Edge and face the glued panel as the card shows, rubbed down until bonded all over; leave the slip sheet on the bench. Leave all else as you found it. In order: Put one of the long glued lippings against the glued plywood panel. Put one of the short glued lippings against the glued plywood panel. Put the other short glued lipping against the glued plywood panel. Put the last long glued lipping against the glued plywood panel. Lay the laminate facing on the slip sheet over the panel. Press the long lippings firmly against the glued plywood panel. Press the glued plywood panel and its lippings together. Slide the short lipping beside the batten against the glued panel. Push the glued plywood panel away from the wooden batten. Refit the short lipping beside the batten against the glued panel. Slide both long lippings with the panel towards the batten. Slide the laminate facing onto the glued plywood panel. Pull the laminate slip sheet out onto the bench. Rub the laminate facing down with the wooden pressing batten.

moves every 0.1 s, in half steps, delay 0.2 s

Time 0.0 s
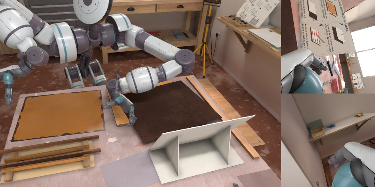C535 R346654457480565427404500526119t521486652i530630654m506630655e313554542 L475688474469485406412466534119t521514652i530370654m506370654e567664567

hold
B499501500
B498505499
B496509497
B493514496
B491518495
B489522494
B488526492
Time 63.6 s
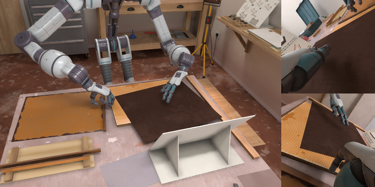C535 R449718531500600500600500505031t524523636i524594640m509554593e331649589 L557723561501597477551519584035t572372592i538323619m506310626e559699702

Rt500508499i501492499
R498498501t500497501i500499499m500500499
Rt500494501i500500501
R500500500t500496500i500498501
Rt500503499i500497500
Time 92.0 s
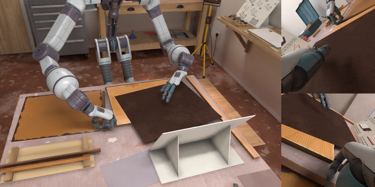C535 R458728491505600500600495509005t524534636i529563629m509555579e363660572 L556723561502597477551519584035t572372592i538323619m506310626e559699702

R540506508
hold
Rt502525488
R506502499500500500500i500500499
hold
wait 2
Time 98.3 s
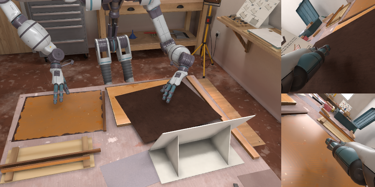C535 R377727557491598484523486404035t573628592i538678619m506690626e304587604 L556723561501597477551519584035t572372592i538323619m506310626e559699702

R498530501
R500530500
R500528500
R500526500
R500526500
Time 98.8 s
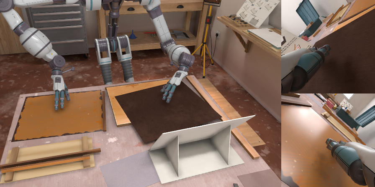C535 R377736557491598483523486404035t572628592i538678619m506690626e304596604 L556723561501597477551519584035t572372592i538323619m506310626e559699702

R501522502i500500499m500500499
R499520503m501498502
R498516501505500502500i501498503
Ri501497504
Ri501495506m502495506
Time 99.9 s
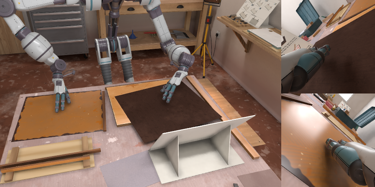C535 R377739557492598480523482404038t572628592i537680616m506692622e304600604 L557724561501597477551519584035t572372592i538323619m506310626e559699702

R493512522i501492509m503493509
R493512524i501491510m503492509
R493514522m502491511
R492514520i501490511
R492516520m501490512
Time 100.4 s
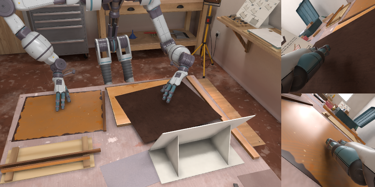C535 R376740561493598479523481404038t572628592i538680616m507693622e304600604 L557724561501597477551519584035t572372592i538323619m506310626e559699702

R493516517i501490512m501489512
Ri501489512m500488512
Ri501488513
Ri501489512m500488512
R494516510i501488512
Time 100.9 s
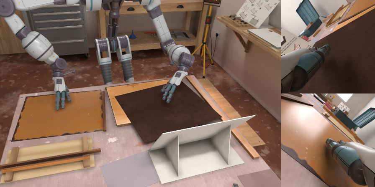C535 R376740562493597478523480405037t572628592i538679618m507691624e304600605 L557724561501597477551519584035t572372592i538323619m506310626e559699702

Ri501488512m500489512
R494512510i501487513
R494510510m500488512
R494502510
R495494507
R498488505
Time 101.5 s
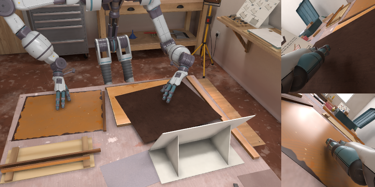C535 R376738563492597479523481405032t572628592i538675622m507687628e304598605 L557724561501597477551519584035t572372592i538323619m506310626e559699702

R503484501m500494507
R523482492i500493506m500496504
R548480479i500497503m500498503
R574480465505500502500i500499500m500504496
R591482458i500508493m500508492
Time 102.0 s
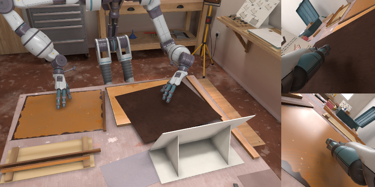C535 R383733560491598483523486404025t572628592i538666630m507680636e304596604 L556723561501597477551519584035t572372592i538323619m506310626e559699702

R599484456i500510490m500508492
R598484454m500505494
R601484455i500505495
R600488458500500500500
R590500461
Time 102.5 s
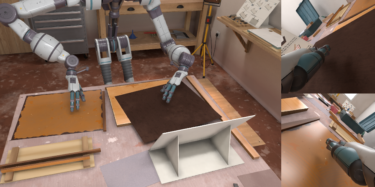C535 R407729549491598484523487404034t572628592i538676620m507689627e309616601 L556723561501597477551519584035t572372592i538323619m506310626e559699702

R578512468
R553522481e534560484
R528526489499500498500e524536490
R510530497
R503532501
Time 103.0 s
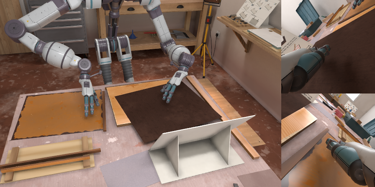C535 R425733541491598485523487404035t572628592i538678619m507689626e318635596 L557723560501597477551519584035t572372592i538323619m506310626e559699702

R498532501
R498530501
R498532501i500501498
R498536501m500498503
R498534501i500498502m501497504
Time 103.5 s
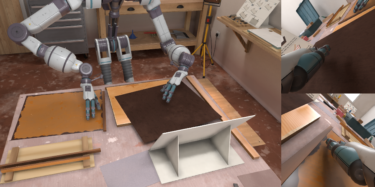C535 R425739541492598482523484404038t572628592i537681615m506693622e320639597 L556723561501597477551519584035t572372592i538323619m506310626e559699702

R497530499i501495505
R495526498i501492510
Rt499501500i502491511m502494508
Ri502490512m503493509
R496520500t500500501i502490513m503492510
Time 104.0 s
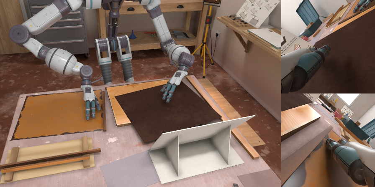C535 R426741541494597477523479405040t572628591i536683612m505695618e320642599 L556723561501597477551519584035t572372592i538323619m506310626e559699702

Ri502489514m503491511
R496520502t502499500i502488514m503490512
R496522505i503489512m503490512
R493522508t500500499i503489513m503489513
R492524515t499501500i503489513m503488514
R492524520m503487515
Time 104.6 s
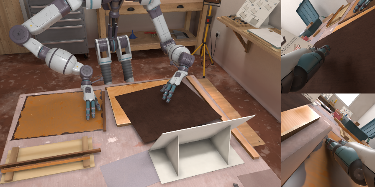C535 R426741541494597477522479405040t574628592i537682613m506694620e320642599 L556723561501597477551519584035t572372592i538323619m506310626e559699702

R493524524i502486516
R491524525517500507500m503485516
R491526525i502485517m502485517
R491528525i502484518m502484518
R491528525i501483518m502483518
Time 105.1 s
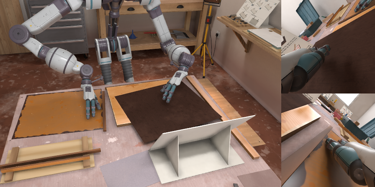C535 R425741544494597477522479405039t573628591i538682613m507694620e320642600 L557724561501597477551519584035t572372592i538323619m506310626e559699702

R492528523i501482519m502482519
R492528520i501482519m502482519
Ri501481519m502480520
R491530514i501480520
Ri501480520m502479520
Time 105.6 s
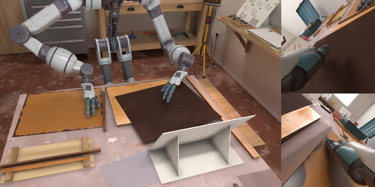C535 R425741547494597476522477405038t573628591i538680616m507693622e319642601 L557724561501597477551519584035t572372592i538323619m506310626e559699702

Ri501479520m502479520
hold
Ri501479519m502479519
hold
Ri501479518
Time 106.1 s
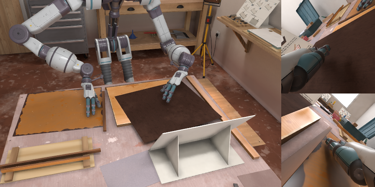C535 R425740547494596474522476405036t573628591i538678618m506690625e319642601 L557723561501597477551519584035t572372592i538323619m506310626e559699702

Rm502481518
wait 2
R491536514i501480517m502482516
R491536516
R491536521i501481517m502483516
R491536525e506496486
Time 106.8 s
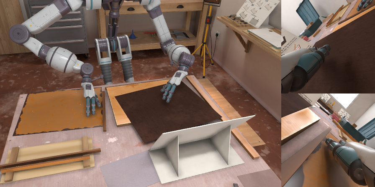C535 R425740547495596474522475406034t573628591i537676620m506688627e319642601 L557723561501597477551519584035t572372592i538323619m506310626e559699702

R493536529m502483515
R494534528i502481518
R495532530i502481518
R495532530m503483516
R495532530
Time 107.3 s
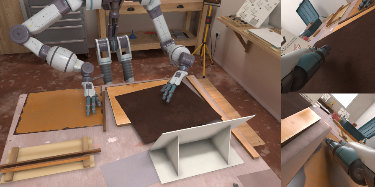C535 R425740551494597474521476405035t573628591i537678619m505689626e319642601 L556723561501597477551519584035t572372592i538323619m506310626e559699702

R495532530i503481517m504483516
R496532527
hold
R494532519
Ri504480518m505483517
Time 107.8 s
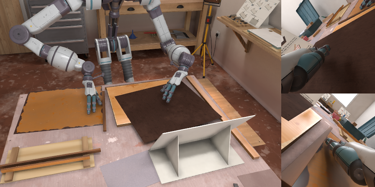C535 R426740553494597475521477405035t573628591i536678619m505690626e319642602 L557723561501597477551519584035t572372592i538323619m506310626e559699702

hold
hold
R495530516m505483516
R496528514m505484515
R497524511i504480517
R496518509m505484515
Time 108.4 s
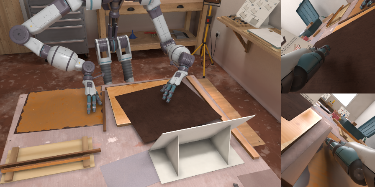C535 R426739553494597475520477405035t573628591i537677620m506689626e319642602 L556723561501597477551519584035t572372592i538323619m506310626e559699702

R497512506m505484514
R497506506
R498496508i503485513m504487511
R498486505i502487511m503490509
R498478496514492506500i501490509m502493507
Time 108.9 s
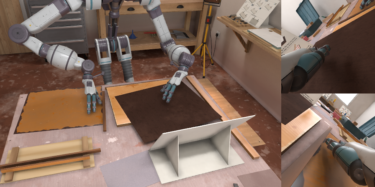C535 R425736553493597478521480404027t573628591i539670627m508682633e318640601 L556723561501597477551519584035t572372592i538323619m506310626e559699702

R496474484514484504500i500491507m501495505
R492478459511472503500m500496503
R489484433509460500500i499498501m497509492
R487488416508452498500t500500501i497510493m496514486
R486490410508448498500t501500500i497512491m497512489
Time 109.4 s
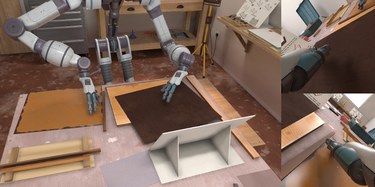C535 R424730545494598484540488409018t573628592i540658636m509676639e314628597 L557723561501597477551519584035t572372592i538323619m506310626e559699702

R486492414507450496500t502499500i498512490m499507493
R486492423506456494500t499501500i500509491
R488494434504462495500t501500500i501508492
R492494450503472496500t499500500
R495498464504480498500t497501500e512482476
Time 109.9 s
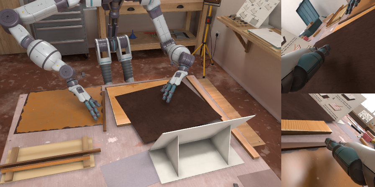C535 R421728523502599487577490437035t575627592i538677621m507690626e314617593 L557723560501597477551519584035t572372592i538323619m506310626e559699702

R496500471504484498500t498501500
R495498469504484498500
R494500472504482498500
R496498471502482499500t501500500
R496500471502484499500
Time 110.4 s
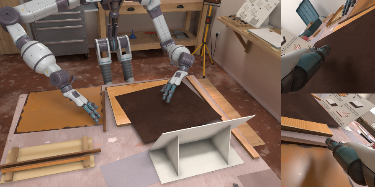C535 R420727514505599490586491450035t573628592i538678620m507690626e317612586 L556723561501597477551519584035t572372592i538323619m506310626e559699702

R497500472502484499500t501499500
R498498471502484499500t499500500
R498498471502482499500t498501500
R496498471504482498500t496502500i499496504
R497500472504484498500t498501500i500499500e512530496
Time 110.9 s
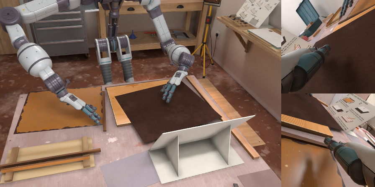C535 R420727506507599492593490465036t575627592i538678620m507690626e320613582 L557723561501597477551519584035t572372592i538323619m506310626e559699702

R496502468502480499500t498501500i500501498
R493506461503476501500
R497510465502482499500i500501499
R498520483502492499500t501500500
R498522496
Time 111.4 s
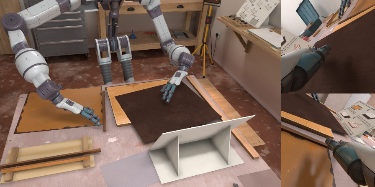C535 R419728498510599495598490481035t573628592i538677619m507690626e326621579 L557723560501597477551519584035t572372592i538323619m506310626e559699702

R500520500t501499500
R501522502t499500500
R499524503
R498522501t496502500
R499520498t498501500
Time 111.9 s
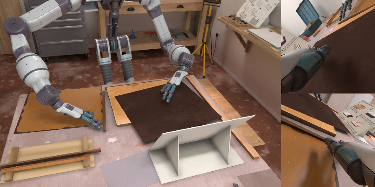C535 R419733498510599496598490481036t576626591i538677620m507690626e328625578 L556723561501597477551519584035t572372592i538323619m506310626e559699702

R500516500
R501514502
R501512502t499500500m499498502
hold
R500506500500498504500m500496504
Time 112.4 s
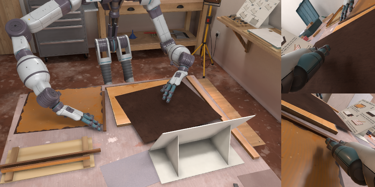C535 R419737497511599495597488481037t573628591i537677619m506692623e329627578 L556723561501597477551519584035t572372592i538323619m506310626e559699702

hold
Rm500496505
R501506502m500496505
R505508502m501495506
R511508503
R513508502m501494506
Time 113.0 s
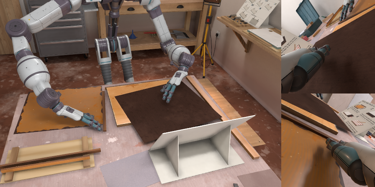C535 R419737497511599494598488482036t573628591i537677619m505692623e329628578 L556723561501597477551519584035t572372592i538323619m506310626e559699702

R513510502m501494506
R514510504m501495506
R514512506m501494506
R516514505m502495506
R521514505m503496504
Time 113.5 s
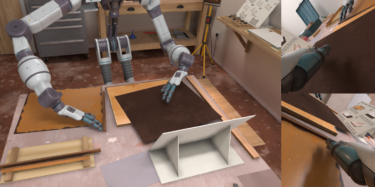C535 R421736498513599493597486481034t573628591i537677619m505688627e329628579 L556723561501597477551519584035t572372592i538323619m506310626e559699702

R522516504m503496504
R521516505m503498502
Rm504500501
Rm504501500
Rm504502499
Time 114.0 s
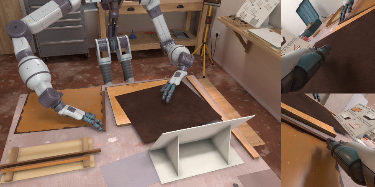C535 R422736498516598492596483480032t573628591i537677619m505684631e329629579 L556723561501597477551519584035t572372592i538323619m506310626e559699702

Rm504504497
R521518505m504505496
R525518505m505505495
R529518507m504508491
R532520508m504509490e528492467
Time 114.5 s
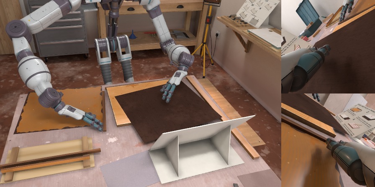C535 R422736498516598491596482479032t573628591i537677620m506684633e328629580 L556723561501597477551519584035t572372592i538323619m506310626e559699702

R533520507m505510488
R521508498m502499500
R507504501m501499500
Rm499499501
hold
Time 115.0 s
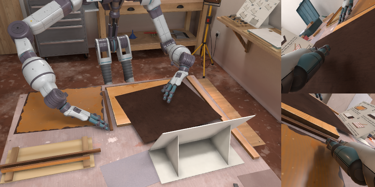C535 R429737498512599494597487481038t573628591i537679618m509693621e332629576 L557724561501597477551519584035t572372592i538323619m506310626e559698702

Ri501497503m499499501
Ri501496504m499497503
R496506502i501496505m498496504
R494504501m498498503
R491500500m498497504
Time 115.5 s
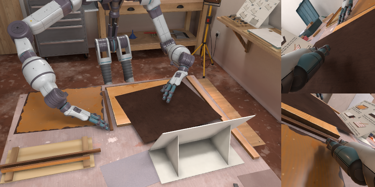C535 R428737499511599495598488482038t573628591i537679617m508694619e332629575 L557723561501597477551519584035t572372592i538323619m506310626e559698702

R490494498i501496505m498496505
R490486498502500504500i500496505m498496505
R493476499m499496505
R500464500i500499500m500497504
R507456501501498502500i500502497m501499501
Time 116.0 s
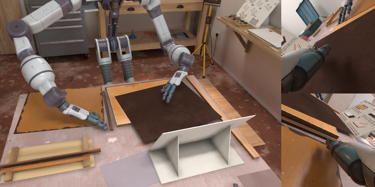C535 R426734498510599495598489482034t573628591i538675623m505690625e331626576 L556723561501597477551519584035t572372592i538323619m506310626e559699702

R520458499501494502500m501501500
R535466497501490502500
R549474494501486502500m500501499
R558480494502482504500e536504465
R562482494502480504500
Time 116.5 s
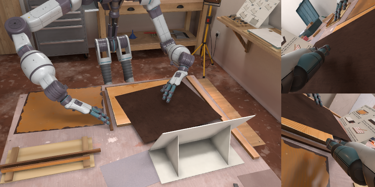C535 R433724498509600496599491489035t573628591i538677620m506690626e332624573 L556723561501597477551519584035t572372592i538323619m506310626e559698702

R565482495502480504500
R565480495504480503500
R565482495504480503500
R563482496502482504500
R563482496502482504500e554502465
